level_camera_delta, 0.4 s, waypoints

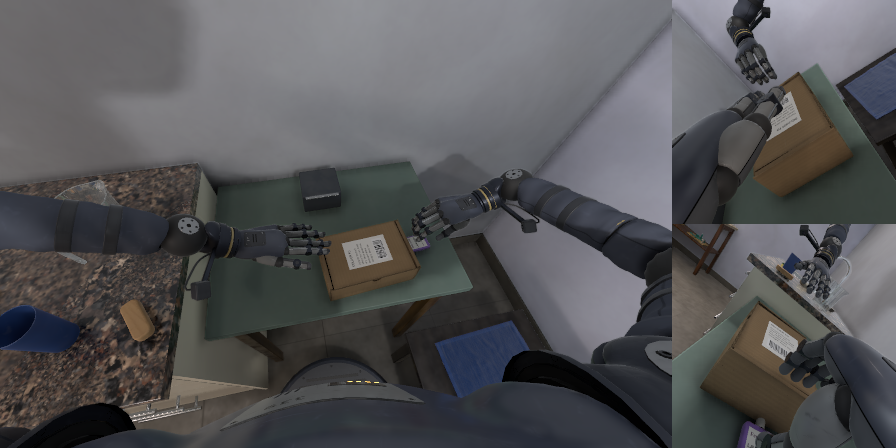R 245 574 348, -42 90 -11, -87 -43 -23, 62, tips 15 10 124, 21 86 125, 4 87 125, -12 87 122, -28 89 109. L -108 536 246, 26 96 2, -93 26 -25, 29, tips 56 -104 74, 27 -144 96, 5 -151 105, -18 -145 97, -40 -123 85. Base. Head -6 56. Camera 670, 0 83 56, 100 0 0

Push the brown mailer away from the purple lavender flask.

R490537499501500497502t500498500m500499500r500500500l500500500 L500500500500500500501t500500501i500500500m500497496r500500501l500500500 B500500500 E499500
